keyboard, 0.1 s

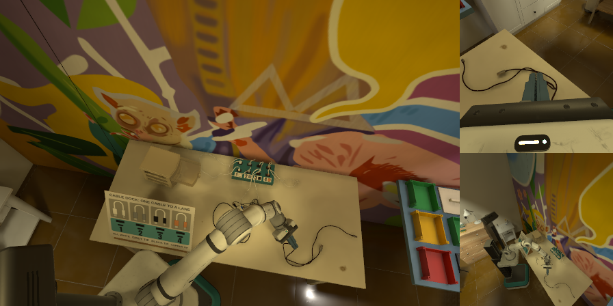R 381 1309 239, 56 59 -58, -74 4 -67, 1. Base. Camera 2194, 5 87 49, 100 -6 0

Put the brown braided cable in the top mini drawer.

> a27 f21 s1 i1 e3 j1 x1
